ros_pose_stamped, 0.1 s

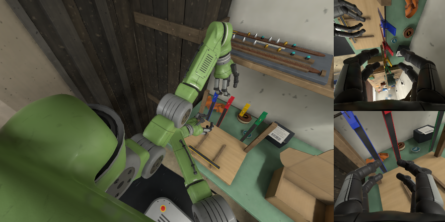R 582 135 175, 90 -26 -34, -36 -89 -28, 34, tips 18 -25 147, 18 25 147, -18 25 146, -18 -25 147. L 659 112 376, 19 -39 -90, 97 -7 23, 46, tips 19 31 147, 18 -31 146, -18 -30 147, -18 30 147. Base. Camera 103 42 788, 51 40 -76, 61 -79 -1
right_pose: {position: {x: 0.5824, y: 0.1354, z: 0.1751}, orientation: {x: -0.786, y: 0.233, z: -0.572, w: 0.007}}
right_gripper: {position: 0.0338}
right_thumb: {thumb_x: 0.0184, thumb_y: -0.0249, thumb_z: 0.1469}
right_index: {index_x: 0.0184, index_y: 0.0248, index_z: 0.1467}
right_middle: {middle_x: -0.0184, middle_y: 0.0245, middle_z: 0.1464}
right_ring: {ring_x: -0.0184, ring_y: -0.0247, ring_z: 0.1465}
left_pose: {position: {x: 0.6586, y: 0.1120, z: 0.3757}, orientation: {x: 0.729, y: 0.648, z: -0.059, w: 0.211}}
left_gripper: {position: 0.0462}
left_thumb: {thumb_x: 0.0187, thumb_y: 0.0310, thumb_z: 0.1466}
left_index: {index_x: 0.0184, index_y: -0.0312, index_z: 0.1463}
left_middle: {middle_x: -0.0184, middle_y: -0.0303, middle_z: 0.1467}
left_ring: {ring_x: -0.0184, ring_y: 0.0304, ring_z: 0.1467}
base: {forward: 0.0000, left: 0.0000, turn_left: 0.000}

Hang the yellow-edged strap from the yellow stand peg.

right_pose: {position: {x: 0.5688, y: 0.1267, z: 0.1693}, orientation: {x: -0.799, y: 0.297, z: -0.523, w: 0.006}}
right_gripper: {position: 0.0336}
right_thumb: {thumb_x: 0.0184, thumb_y: -0.0246, thumb_z: 0.1469}
right_index: {index_x: 0.0184, index_y: 0.0249, index_z: 0.1467}
right_middle: {middle_x: -0.0184, middle_y: 0.0247, middle_z: 0.1462}
right_ring: {ring_x: -0.0184, ring_y: -0.0248, ring_z: 0.1463}
left_pose: {position: {x: 0.6558, y: 0.0909, z: 0.3805}, orientation: {x: 0.733, y: 0.644, z: -0.058, w: 0.214}}
left_gripper: {position: 0.0469}
left_thumb: {thumb_x: 0.0187, thumb_y: 0.0311, thumb_z: 0.1466}
left_index: {index_x: 0.0184, index_y: -0.0313, index_z: 0.1462}
left_middle: {middle_x: -0.0184, middle_y: -0.0306, middle_z: 0.1464}
left_ring: {ring_x: -0.0184, ring_y: 0.0307, ring_z: 0.1464}
base: {forward: -0.0001, left: 0.0000, turn_left: 0.000}
